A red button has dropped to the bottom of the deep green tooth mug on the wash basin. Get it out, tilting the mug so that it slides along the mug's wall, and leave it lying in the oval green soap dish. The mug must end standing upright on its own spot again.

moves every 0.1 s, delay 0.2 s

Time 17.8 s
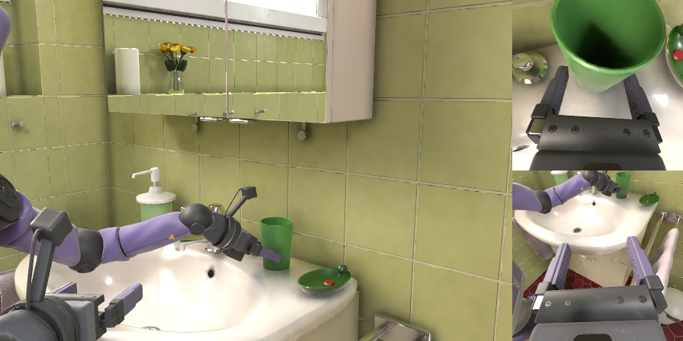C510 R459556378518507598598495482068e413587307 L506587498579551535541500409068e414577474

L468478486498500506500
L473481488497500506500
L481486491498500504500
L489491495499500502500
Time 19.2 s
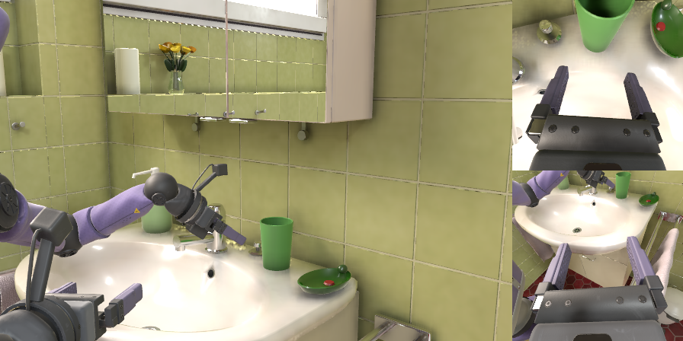C510 R459556378518507598598495482068e413587307 L490576491573560533541500409068e405571480

done
